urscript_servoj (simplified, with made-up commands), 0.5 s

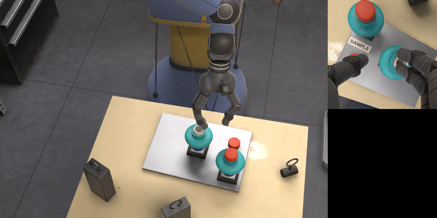R joints 128 3 -113 104 -65 8 -98, 752 163 179, 40 1 -91, 28 -95 11, 47, tips 0 -36 176, 15 34 178, -15 35 179. Torso joints 459. Base. Camera 1621 224 1404, -58 -15 -80, -19 98 -5
servoj([2.2309, 0.0601, -1.9696, 1.8145, -1.1333, 0.1414, -1.7080])
rq_move(176)
set_thumb([0.000, -0.036, 0.176])
set_index([0.015, 0.034, 0.178])
set_middle([-0.015, 0.035, 0.179])
set_torso([0.459])
set_base([0.000, 0.000, 0.0000])

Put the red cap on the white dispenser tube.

servoj([2.2094, -0.0131, -1.9951, 1.9605, -1.0278, -0.2361, -1.6709])
rq_move(172)
set_index([0.015, 0.035, 0.178])
set_middle([-0.015, 0.035, 0.178])
set_base([0.000, 0.000, -0.0001])
